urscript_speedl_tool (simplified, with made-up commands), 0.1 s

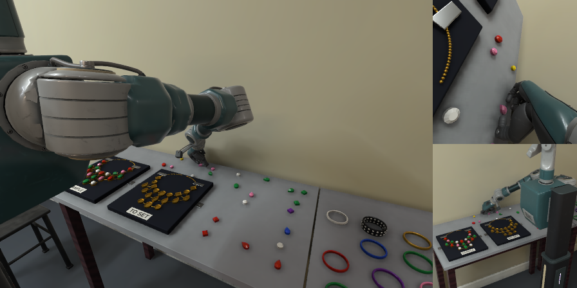R -78 490 905, 41 90 17, -62 14 77, 18, tips 17 24 106, 17 70 108, 6 44 74, -10 40 66, -21 39 60. Base. Camera 491, -1 39 92, 100 3 0

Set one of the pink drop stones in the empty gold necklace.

speedl(in_tool([0.000, 0.000, 0.000, 0.00, 0.00, 0.00]), a=5)
rq_move(224)
set_thumb([0.000, 0.000, 0.000])
set_index([0.000, 0.000, 0.000])
set_middle([0.000, 0.000, 0.000])
set_ring([0.000, 0.000, 0.000])
set_little([0.000, 0.000, 0.000])
set_base([0.000, 0.000, 0.00])
